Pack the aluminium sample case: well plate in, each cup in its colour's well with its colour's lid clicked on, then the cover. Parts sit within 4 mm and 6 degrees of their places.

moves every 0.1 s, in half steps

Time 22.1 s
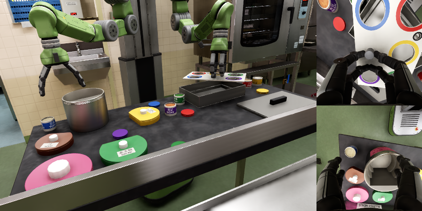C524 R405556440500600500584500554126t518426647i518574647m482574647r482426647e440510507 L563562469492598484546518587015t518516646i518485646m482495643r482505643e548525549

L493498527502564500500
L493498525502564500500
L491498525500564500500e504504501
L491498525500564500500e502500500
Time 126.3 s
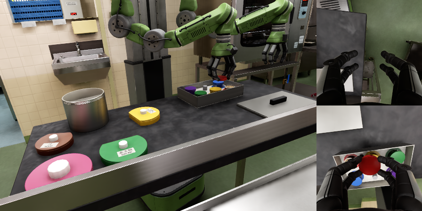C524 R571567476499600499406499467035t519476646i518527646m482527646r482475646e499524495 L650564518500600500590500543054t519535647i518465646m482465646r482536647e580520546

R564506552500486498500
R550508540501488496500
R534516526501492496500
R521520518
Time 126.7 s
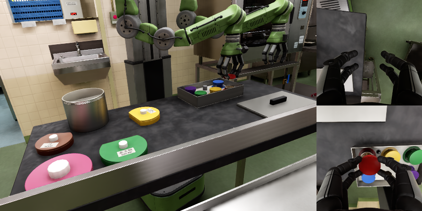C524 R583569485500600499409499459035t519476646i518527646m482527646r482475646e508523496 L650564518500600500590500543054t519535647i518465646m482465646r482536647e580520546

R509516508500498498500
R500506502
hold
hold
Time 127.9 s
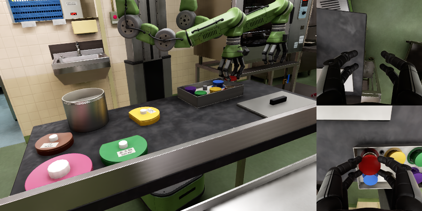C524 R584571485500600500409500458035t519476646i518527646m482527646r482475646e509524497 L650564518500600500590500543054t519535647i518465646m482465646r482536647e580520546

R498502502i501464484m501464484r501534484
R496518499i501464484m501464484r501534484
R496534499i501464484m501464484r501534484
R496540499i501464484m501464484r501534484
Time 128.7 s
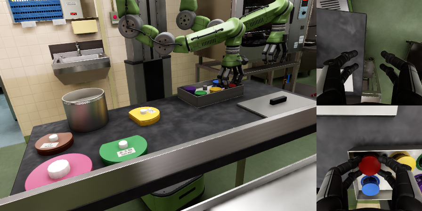C524 R584581485501600500409500458035t519476646i518527646m482527646r482475645e508529497 L650564518500600500590500543054t519535647i518465646m482465646r482536647e580520546

R496526501i502464484m502464485r502534485
R496532499i502464484m502464485r502534485
R496538499
R494540499
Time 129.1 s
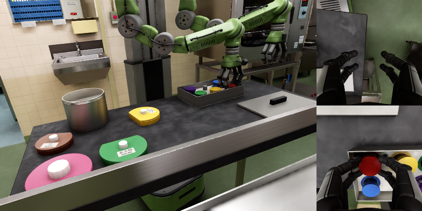C524 R584582485502600499409502458035t519477645i518528645m482528645r482476645e508529497 L649563519500600500590500543054t519535647i518465646m482465646r482536647e580520546

R494536499
R494516499
R494496499t500518493i500472490m500472490r500526490
R494496501t500507498i500490498m500490498r500510498
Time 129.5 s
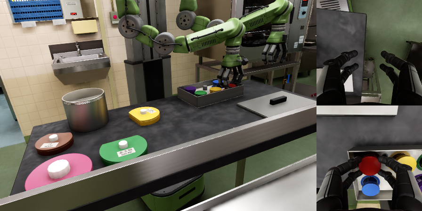C524 R584581485500600500409500458035t519476645i518527645m482528645r482475645e508529497 L650564518500600500590500543054t519535647i518465646m482465646r482536647e580520546

R493500503t499500500i500501500m500501500r500501500
Rt499499500i500501500m500501500r500499500
R491500503t500499500i500501500m500501500
Rt500498500i500501500m500501500r500499500
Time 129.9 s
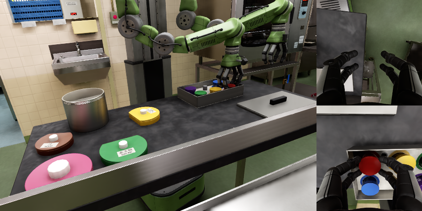C524 R583581486500600500409500458040t519474646i518530646m482531646r482473646e507529497 L650564518500600500590500543054t519535647i518465646m482465646r482536647e580520546

Rt500493500i500505500m500505500r500495500
Rt499491500i500507500m500507500r500492500
Ri500507501m500506501r500491501
Rt500497501i500502501m500502501r500491501
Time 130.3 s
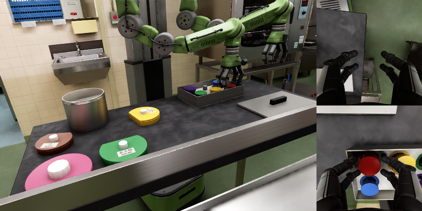C524 R583581485500600500409500458055t518465646i518537646m482537646r482469646e507529497 L650564518500600500590500543054t519535647i518465646m482465646r482536647e580520546

Rm500499501r500491502
Ri500498500r500492501
Rr500492501
hold
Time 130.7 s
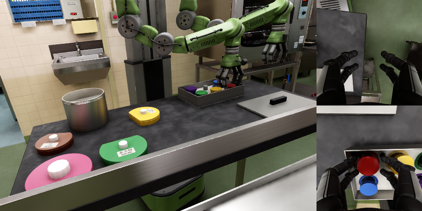C524 R583581486500600500409500458054t519465647i518535647m482535647r482465647e507529497 L650564518500600500590500543054t519535647i518465646m482465646r482536647e580520546

hold
hold
Rr500495500
R498494502 L495498495500498500500t500497499i500503500m500503500r500497499
R498474502r500496500 L488502475500484500500t500491499i500508500m500508500r500491499
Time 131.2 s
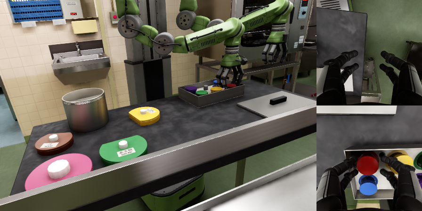C524 R583580486500600500409500458054t519465647i518535646m482535647r482462647e507529497 L650564517500600500589500545051t519533646i518466646m482466647r482534647e580520546

R494448497 L477504449500468500500t500488500i500512500m500512500r500488500
R478430476r500502500 L467506423500454500500t500497500i500505499m500505499r500495499
R456426451r500504500 L460508405500444500500t500489497i500517495m500517495r500483495
R438446430 L455508398500438500500t500497500i500503500m500503500r500497500
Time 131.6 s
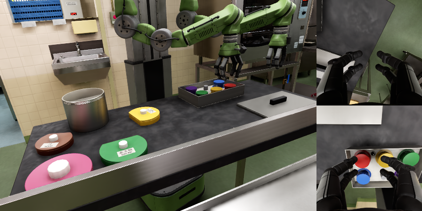C524 R576565477501600500409501458054t519465647i518535646m482535647r482463647e502524495 L642566498500600501564500577023t519520645i518481644m482481644r482519644e578517539

R428470418 L455508398498438500500t500493498i500509498m500509498r500491498
R422486413r500502500 L457508399498438500500t500486496i500518494m500518494r500482494
R422494413 L459510401498438500500t500499500i500502500m500502500r500498500
R423500411 L461510401498438500500t500506502i500492503m500492503r500508503
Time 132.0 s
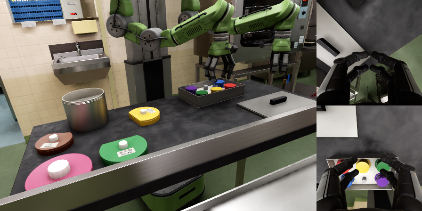C524 R561564461501600500409501458054t519465647i518535646m482535647r482465647e494523492 L634568479500600501529499596009t519514644i518489643m482489643r482511643e578514533

R421502410 L459510401498438500500t500510504r500513505
R421500410 L459510401498438500500
R420500412 L459512401498440500500
R420502412500500502500 L462514410498444500500
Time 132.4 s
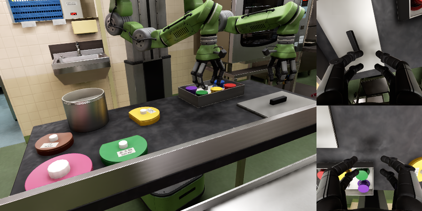C524 R545564442501600500409501458054t519465647i518535646m482535647r482465647e487522489 L626571458500600501484499599028t519522647i518478646m482478646r482522647e579510521

R420502412 L466516421498450500500
R423500411 L476522443498462500500
R426498415 L484526465498476500500
R439498432 L493518484
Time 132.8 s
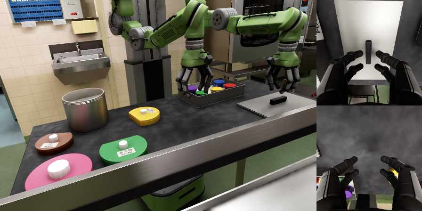C524 R529564424501600501409501458054t519465647i518535646m482535647r482465647e484520484 L621576446500600501461499592029t519522647i518478646m482478646r482522647e580508512

R456498451 L498506498498498500500
R476498475
hold
hold
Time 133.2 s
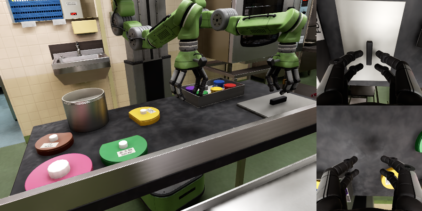C524 R525564419500600500409500458054t519465647i518535646m482535647r482465647e483519482 L621576446500600500461500592029t519522647i518478646m482478646r482522647e580508512

R500500502
L498502502
L498520500500498500500
Re502498498 L500538500e503522496
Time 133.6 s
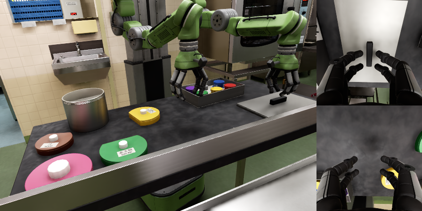C524 R525564419500600500409500458054t519465647i518535646m482535647r482465647e483520482 L621580446500600500460500592029t519522647i518478646m482478646r482522647e580509512

L500544502
L500540502
L500524502
L499512504
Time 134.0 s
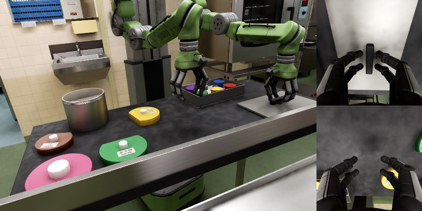C524 R525564419500600500409500458054t519465647i518535646m482535647r482465647e483519482 L621587446500600500460500592029t519522647i518478646m482478646r482522647e580513511

hold
L498500502
hold
Lt500494500i500504500m500504500r500495500
hold
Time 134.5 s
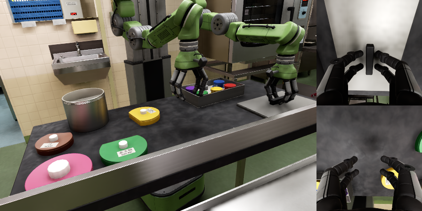C524 R525564419500600500409500458054t519465647i518535646m482535647r482465647e483519482 L621587446500600500460500592024t519520647i518479646m482479646r482520647e580513511

Lt500494500i500504500m500504500r500495500
Lt500494500i500504500m500504500r500495500
Lt500494500i500504500m500504500r500495500
Lt500494500i500504500m500504500r500495500
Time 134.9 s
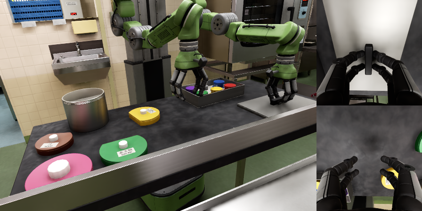C524 R525564419500600500409500458054t519465647i518535646m482535647r482465647e483519482 L621587446500600500460500592015t519514647i518482647m482482647r482515647e580513511

Lt500500499i500499500m500499500r500495500
Lt500493497i500508497m500508497r500493497
Lt500484492i500523490m500522490r500479490
Lt500475487i500535481m500534481r500469481
Lt500474486i500537479m500536479r500466479
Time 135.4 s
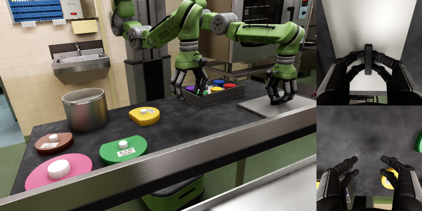C524 R525564419500600500409500458054t519465647i518535646m482535647r482465647e483519482 L621587446500600500460500592012t519512646i518484646m482484646r482512646e580513511

Lm500535480
Lt500475486r500467480
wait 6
L498474502
L498448502
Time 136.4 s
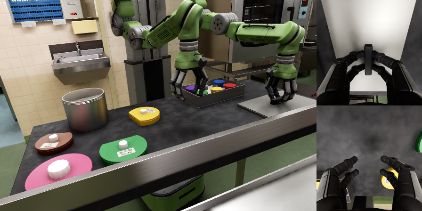C524 R525564419500600500409500458054t519465647i518535646m482535647r482465647e483519482 L621586446500600500460500592011t519511646i518484646m482484646r482512646e580512511

L498420500
L495406505
L476412518
L452430532
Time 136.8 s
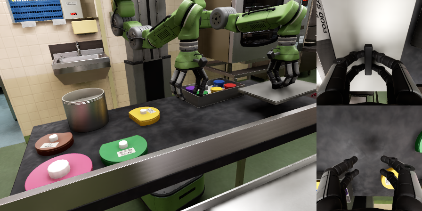C524 R525564419500600500409500458054t519465647i518535646m482535647r482465647e483519482 L619568447501600500460501592011t519511646i518484646m482484646r482512646e578506514

L429458546
L415480556500498502500e447510559
L408494560
L408498560502498500500
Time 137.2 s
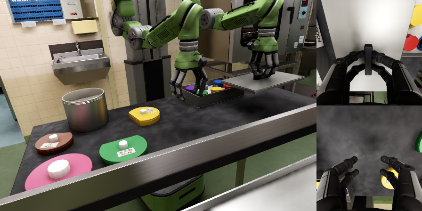C524 R525564419500600500409500458054t519465647i518535646m482535647r482465647e483519482 L603562458501600499459501591011t519511646i518484646m482484646r482512646e567507527

L408500560
L406500558502498502500
L408502558
L408502560
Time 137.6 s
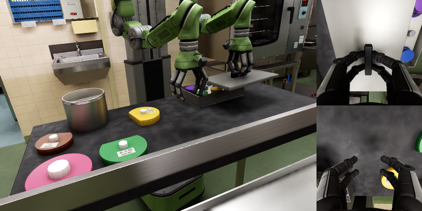C524 R525564419500600500409500458054t519465647i518535646m482535647r482465647e483519482 L584562470501600499459501591011t519511646i518484646m482484646r482512646e557513542

L408504560
L410504559502498502500
L424508551
L440512540
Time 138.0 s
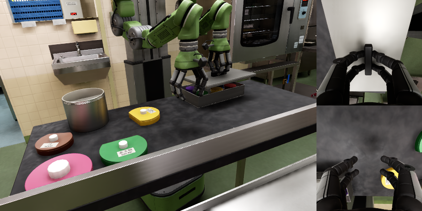C524 R525564419500600500409500458054t519465647i518535646m482535647r482465647e483519482 L566563482501600499458501591011t519511646i518484646m482484646r482512646e552516557

L458518527
L474522518
L486516510
L493508505
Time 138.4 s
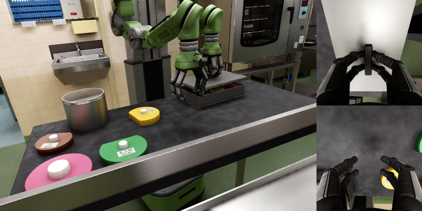C524 R525564419500600500409500458054t519465647i518535646m482535647r482465647e483519482 L560567486500600500458500591011t519511646i518484646m482484646r482512646e551517562

hold
hold
hold
L501516504
